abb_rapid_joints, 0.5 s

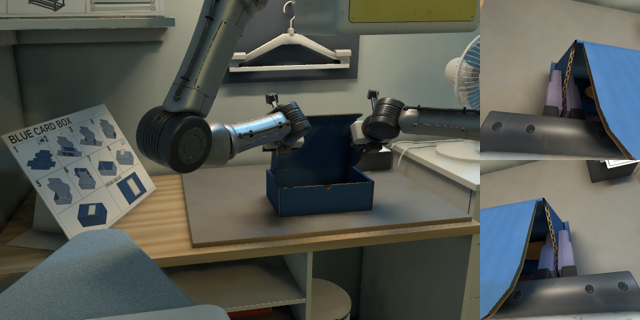R joints -39 10 -34 126 -61 -51 60, 236 -117 176, 82 -13 -55, -15 -99 0, 2. L joints -14 33 -56 126 -44 -59 65, 275 105 176, 82 -16 -55, -19 -98 0, 2. Torso joints 540. Base. Camera -768 541 479, 91 -29 -28, -31 -95 -2
T_ROB_R: MoveAbsJ [-38.8,9.7,-34.5,125.6,-61.0,-50.8,60.5], vmax, fine, tool0;
T_ROB_R: g_MoveTo 2.2;
T_ROB_L: MoveAbsJ [-14.1,33.3,-56.0,126.4,-44.0,-59.1,65.2], vmax, fine, tool0;
T_ROB_L: g_MoveTo 2.2;
Set_torso [540.4];
Set_base [0.0,0.0,0.0];

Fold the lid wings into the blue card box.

T_ROB_R: MoveAbsJ [-33.4,14.5,-44.2,100.9,-111.1,-60.5,112.4], vmax, fine, tool0;
T_ROB_R: g_MoveTo 0.0;
T_ROB_L: MoveAbsJ [-15.4,32.2,-63.5,103.7,-98.1,-59.0,112.7], vmax, fine, tool0;
T_ROB_L: g_MoveTo 0.2;
Set_base [-0.1,0.0,0.0];
